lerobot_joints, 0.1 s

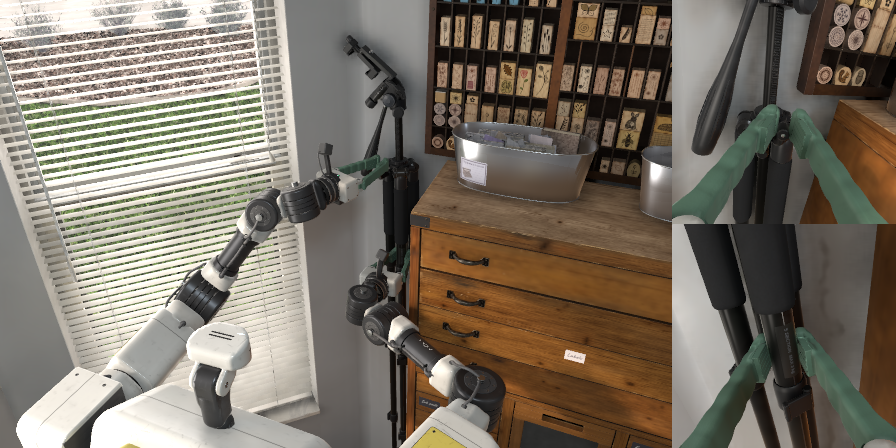R joints 111 15 -85 83 2 -71 -100, 862 -52 1290, 100 -4 -5, -4 -100 5, 20. L joints 116 4 -35 77 -38 -55 -110, 812 -10 1576, 93 -37 1, -37 -93 0, 11. Torso joints 472. Camera -437 -517 2240, 76 38 -52, 43 -90 -4
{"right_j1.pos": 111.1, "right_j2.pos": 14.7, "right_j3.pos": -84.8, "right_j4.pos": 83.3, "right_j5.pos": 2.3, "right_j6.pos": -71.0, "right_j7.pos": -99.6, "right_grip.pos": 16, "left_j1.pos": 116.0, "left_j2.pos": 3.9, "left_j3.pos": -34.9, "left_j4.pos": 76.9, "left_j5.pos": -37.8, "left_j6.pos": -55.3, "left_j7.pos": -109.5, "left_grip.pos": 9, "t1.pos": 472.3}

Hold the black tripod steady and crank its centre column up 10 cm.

{"right_j1.pos": 111.0, "right_j2.pos": 15.0, "right_j3.pos": -84.6, "right_j4.pos": 83.4, "right_j5.pos": 2.3, "right_j6.pos": -70.9, "right_j7.pos": -99.5, "right_grip.pos": 0, "left_j1.pos": 115.5, "left_j2.pos": 6.3, "left_j3.pos": -33.7, "left_j4.pos": 76.5, "left_j5.pos": -38.9, "left_j6.pos": -53.2, "left_j7.pos": -110.0, "left_grip.pos": 7, "t1.pos": 472.1}
